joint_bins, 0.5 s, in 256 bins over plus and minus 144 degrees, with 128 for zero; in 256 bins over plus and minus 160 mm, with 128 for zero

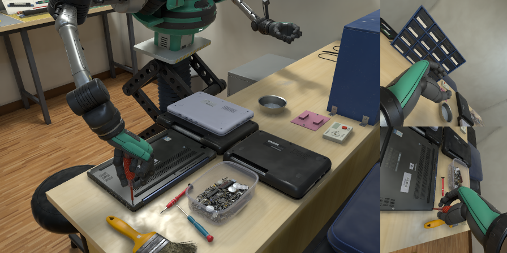R joints 45 101 -67 70 -42 59 80, 323 -667 88, -4 -26 -96, 63 74 -23, 10, tips 16 33 124, 24 58 125, 6 57 125, -10 44 56, -22 42 51. L joints -66 59 31 137 41 22 95, 363 211 207, 37 -93 -2, -93 -36 -3, 42, tips 15 -18 124, 23 -75 126, 6 -75 125, -10 -40 66, -21 -39 60. Torso joints 229. Base. Camera 765 -1092 584, -47 72 -51, 84 54 -2

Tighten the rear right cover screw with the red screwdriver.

128 128 128 127 128 129 128 2 128 128 128 128 128 128 128 128 128 128 128 128 128 128 128 128 128 128 128 128 128 128 112 128 128 128 128 128 128 128 128 128 128 128 128 128 128 128 128 128 128 128
